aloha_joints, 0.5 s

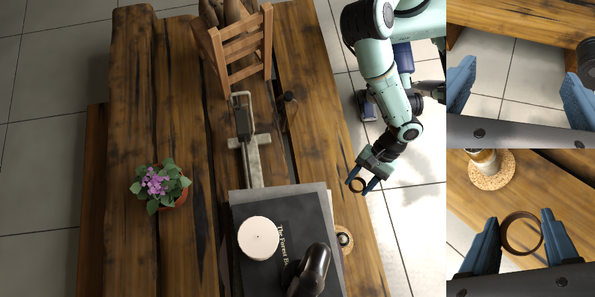R joints 37 45 34 106 54 -53 126, 442 -350 121, 44 -44 -78, -70 -71 0, 45. L joints 28 47 17 101 49 49 29, 356 70 162, 5 -91 -42, -100 -5 0, 94. Torso joints 7. Camera 651 -656 1100, -36 -8 -93, 10 99 -12
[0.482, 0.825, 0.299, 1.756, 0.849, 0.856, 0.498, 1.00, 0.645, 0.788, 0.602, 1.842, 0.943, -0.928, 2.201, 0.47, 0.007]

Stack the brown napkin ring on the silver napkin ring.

[0.481, 0.826, 0.299, 1.755, 0.849, 0.856, 0.498, 1.00, 0.519, 0.992, 0.592, 1.135, 1.316, -0.773, 1.582, 0.37, 0.007]
